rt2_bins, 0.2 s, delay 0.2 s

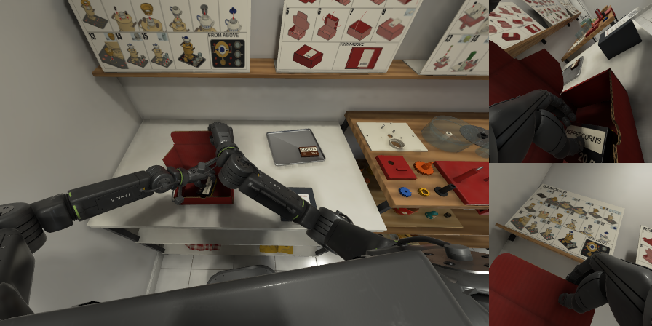R 549 41 1035, 68 34 -65, 72 -10 69, 7, tips 13 29 105, 18 51 107, 3 46 106, -11 45 103, -23 48 92. L 480 84 841, 12 -21 -97, -45 86 -24, 26, tips 13 -20 104, 18 -58 105, 4 -59 105, -10 -60 102, -23 -61 92. Base. Head -8 54. Camera 124 -10 1443, 58 -8 -81, -14 -99 0

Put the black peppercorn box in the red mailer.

0 118 130 125 125 111 128 255 131 144 117 128 119 124 129 123 125 128 128 128 128 128 128 128 128 128 128 128 128 143 128 128 128 128 128 128 128 128 128 128 128 128 128 128 128 128 128 128 128 128
